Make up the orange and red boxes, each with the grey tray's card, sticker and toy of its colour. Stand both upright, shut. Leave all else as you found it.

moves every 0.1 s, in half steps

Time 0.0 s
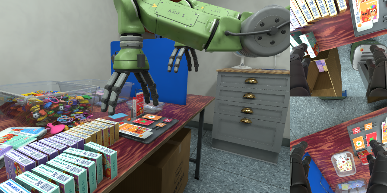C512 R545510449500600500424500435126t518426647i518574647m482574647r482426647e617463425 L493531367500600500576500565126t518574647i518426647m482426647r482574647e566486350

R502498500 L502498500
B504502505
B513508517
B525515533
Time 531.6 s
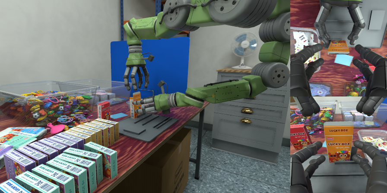C512 R497552447418526551553500585062t518460646i518538646m482538646r482462646e624513421 L494530449507600496447500415067t518542646i518458646m482458646r482542647e531466387

R470510519
R478506515
R486502510
R492500504
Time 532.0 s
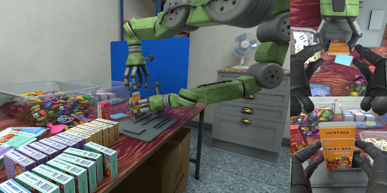C512 R493553450418526551553500585068t518458646i518542646m482542646r482458646e618514421 L494530449507600496447500415067t518542646i518458646m482458646r482542647e531466387

R498500500
hold
hold
Rt500505500i500495500m500495500r500505500
hold
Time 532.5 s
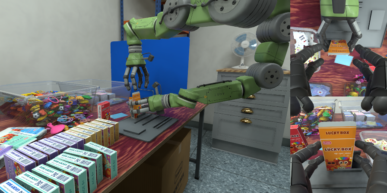C512 R493553450418526551552500585064t518460646i518541646m482541646r482460646e618514421 L494530449507600496447500415067t518542646i518458646m482458646r482542647e531466387

Rt500505500i500495500m500495500r500505500
Rt500505500i500495500m500495500r500505500
Rt501500500i500500501m500499500r500500501
Rt500503500i500495500m500495500r500505500
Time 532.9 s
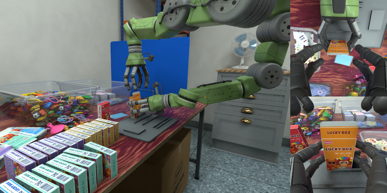C512 R493553450418526551552500585060t519463646i518539647m482538646r482462647e618514421 L494530449507600496447500415067t518542646i518458646m482458646r482542647e531466387

Ri500494500
Ri500494499r500506499
hold
hold
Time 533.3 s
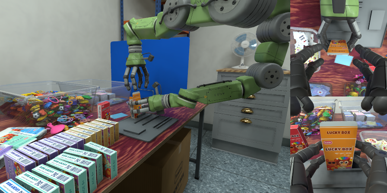C512 R493553450418526551552500585059t518463646i518538647m482537646r482463646e618514421 L494530449507600496447500415067t518542646i518458646m482458646r482542647e531466387

Rt500504499m500495499
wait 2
R502498498502500502500
R500498496504500504500
R500500496504500506500
